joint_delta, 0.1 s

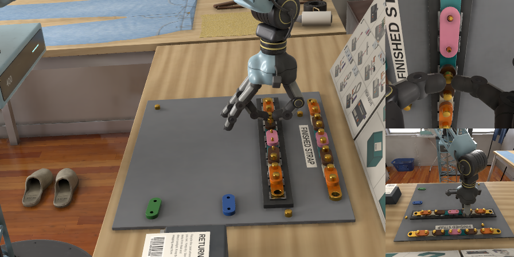R joints 28 60 47 95 -51 54 -140, 752 48 812, -7 0 -100, -100 -1 7, 6, tips 0 -18 158, 30 99 175, 0 12 160, -30 107 171. Torso joints 496. Camera 714 -1305 1512, -10 88 -47, 99 6 -9

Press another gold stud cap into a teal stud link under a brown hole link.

R499502499500498498500494t500515491i500500500m500478485r500502499
